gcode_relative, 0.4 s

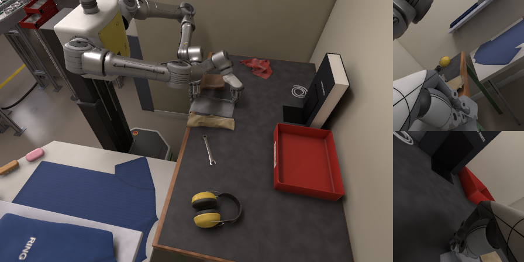R 718 28 947, 0 -25 -97, 82 -56 15, 0, tips 18 48 135, 24 56 136, 6 52 135, -11 51 131. L 486 18 950, 5 -30 -95, -16 94 -31, 0, tips 17 -43 135, 28 -51 135, 6 -53 136, -11 -52 132. Base. Camera 689 -902 1820, -12 61 -78, 98 19 -1

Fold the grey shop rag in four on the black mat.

T1 G91 G1 X0.1 Y-1.3 Z-0.5
T2 G91 G1 X0.7 Y-1.7 Z0.1 A0.0 B0.0 C0.0 S0.2
